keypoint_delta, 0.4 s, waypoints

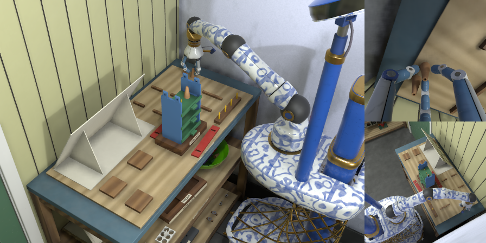R 58 1240 1766, -1 100 1, -54 0 -84, 30, tips 0 -23 147, 19 11 147, -20 11 146. Base. Camera 1290, 0 67 75, 100 0 0

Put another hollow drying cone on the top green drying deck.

R500500500491500487509500514t500510500i492496500m506497500
